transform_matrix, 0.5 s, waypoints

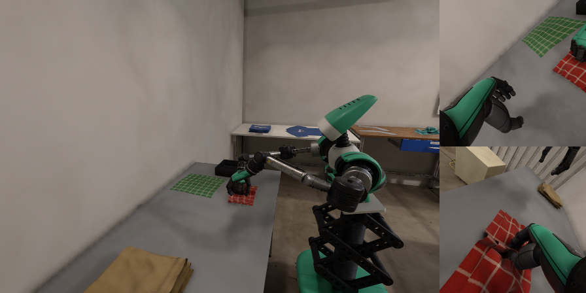R 610 7 15, 0 2 -100, 5 100 2, 0, tips 16 43 121, 21 57 125, 4 58 125, -13 54 122, -28 56 109. L 583 299 172, 0 1 -100, -99 15 0, 50, tips 15 -14 124, 21 -79 125, 4 -79 125, -13 -79 121, -27 -82 110. Base. Camera 447 1224 681, 23 -93 -29, -97 -24 -1
right matrix: -0.999 0.046 0.001 0.610 0.046 0.999 0.022 0.007 0.000 0.022 -1.000 0.015; gripper: 0.000; thumb: 0.016 0.043 0.121; index: 0.021 0.057 0.125; middle: 0.004 0.058 0.125; ring: -0.013 0.054 0.122; little: -0.028 0.056 0.109
left matrix: -0.147 -0.989 0.000 0.583 -0.989 0.147 0.005 0.299 -0.005 0.001 -1.000 0.172; gripper: 0.050; thumb: 0.015 -0.014 0.124; index: 0.021 -0.079 0.125; middle: 0.004 -0.079 0.125; ring: -0.013 -0.079 0.121; little: -0.027 -0.082 0.110
base: 0.000 0.000 0.000

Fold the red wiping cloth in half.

right matrix: -0.999 0.045 0.000 0.610 0.045 0.999 0.020 0.006 0.001 0.020 -1.000 0.018; thumb: 0.019 0.067 0.109; index: 0.020 0.039 0.118; middle: 0.005 0.048 0.121; ring: -0.013 0.051 0.122; little: -0.028 0.054 0.109
left matrix: -0.147 -0.989 -0.001 0.584 -0.989 0.147 0.005 0.299 -0.005 0.002 -1.000 0.172; index: 0.021 -0.080 0.125; middle: 0.004 -0.080 0.125; ring: -0.013 -0.080 0.121
